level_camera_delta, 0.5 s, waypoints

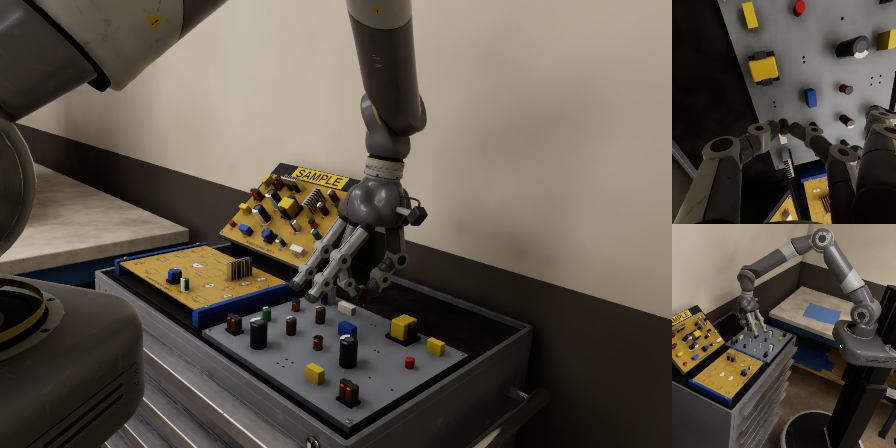R 63 313 795, -9 99 -5, -86 -11 -50, 11, tips 0 -17 175, 30 110 168, 0 17 177, -30 106 171. Base. Camera 378, 1 26 97, 100 -5 0

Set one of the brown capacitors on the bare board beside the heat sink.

R386493554500500499489t500509496i500490506m500487495r500502498 B500500500
